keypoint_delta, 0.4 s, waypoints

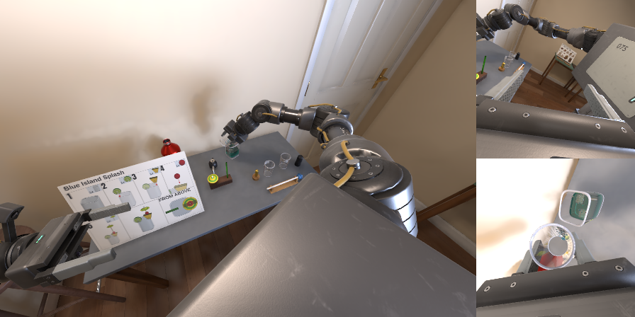R -55 548 647, -47 77 43, 72 62 -32, 51. L -245 329 112, 93 7 35, 35 -34 -87, 110. Base. Head -42 48. Camera 719, 0 74 67, 100 0 0

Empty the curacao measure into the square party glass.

R520505466513523483525497516
